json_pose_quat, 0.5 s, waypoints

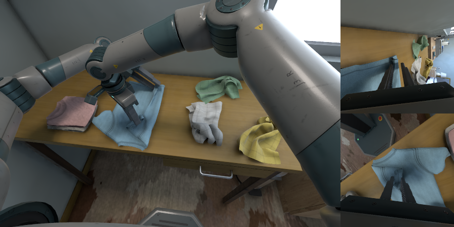R 484 195 880, 0 -17 -99, 64 75 -13, 25. L 684 149 880, 0 -76 -66, 0 -66 76, 27. Base. Head 7 53. Camera 130 12 1414, 60 7 -80, 12 -99 0
{"right": {"position": [0.484, 0.195, 0.880], "rotation": [0.030, 0.341, 0.936, -0.080], "gripper": 0.025}, "left": {"position": [0.684, 0.149, 0.880], "rotation": [0.415, 0.910, 0.002, -0.001], "gripper": 0.027}, "base": [0.000, 0.000, 0.000], "head": [0.122, 0.920]}

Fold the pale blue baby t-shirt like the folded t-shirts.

{"right": {"position": [0.486, 0.213, 0.922], "rotation": [0.008, 0.307, 0.951, -0.031], "gripper": 0.033}, "left": {"position": [0.687, 0.197, 0.924], "rotation": [0.198, 0.980, 0.003, -0.002]}, "head": [0.120, 0.919]}
